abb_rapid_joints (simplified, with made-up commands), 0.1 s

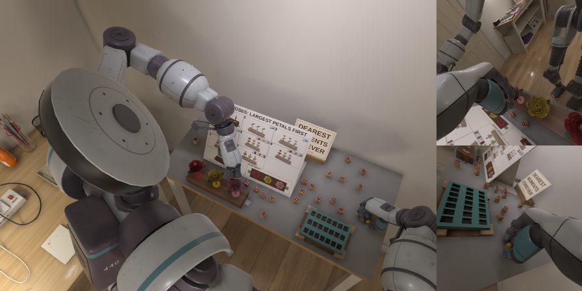R joints 62 55 -52 79 101 -67 -70, 700 -371 25, 0 0 -100, 22 98 0, 20, tips 21 38 153, 34 78 154, 9 78 154. L joints 105 58 -106 133 99 -47 -42, 408 84 161, 1 0 -100, 29 96 1, 2, tips 21 -46 153, 33 -68 154, 9 -69 154. Torso joints 510. Base. Camera 53 -397 1200, 31 48 -82, 77 -63 -8
T_ROB_R: MoveAbsJ [62.1,54.6,-52.0,79.0,100.5,-66.7,-69.6], v10, fine, tool0;
T_ROB_R: g_MoveTo 19.9;
T_ROB_R: Set_thumb [21.3,37.6,153.2];
T_ROB_R: Set_index [34.1,78.0,154.3];
T_ROB_R: Set_middle [9.4,77.7,154.2];
T_ROB_L: MoveAbsJ [104.9,57.8,-106.3,132.8,98.7,-46.8,-41.6], v10, fine, tool0;
T_ROB_L: g_MoveTo 2.3;
T_ROB_L: Set_thumb [21.3,-45.7,152.6];
T_ROB_L: Set_index [33.4,-68.3,154.3];
T_ROB_L: Set_middle [8.9,-68.6,154.3];
Set_torso [510.0];
Set_base [0.0,0.0,0.0];

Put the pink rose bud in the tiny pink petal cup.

T_ROB_R: MoveAbsJ [62.2,54.8,-51.9,79.4,100.5,-66.6,-69.3], v20, fine, tool0;
T_ROB_R: g_MoveTo 19.8;
T_ROB_R: Set_thumb [21.4,37.6,153.0];
T_ROB_R: Set_index [34.1,78.1,154.3];
T_ROB_L: MoveAbsJ [104.6,53.1,-105.9,132.2,99.7,-47.2,-43.3], v300, fine, tool0;
T_ROB_L: g_MoveTo 0.0;
T_ROB_L: Set_thumb [21.4,-53.9,150.0];
T_ROB_L: Set_index [32.5,-63.9,152.8];
T_ROB_L: Set_middle [8.6,-63.9,152.3];
Set_torso [509.1];
Set_base [0.0,-0.1,0.0];
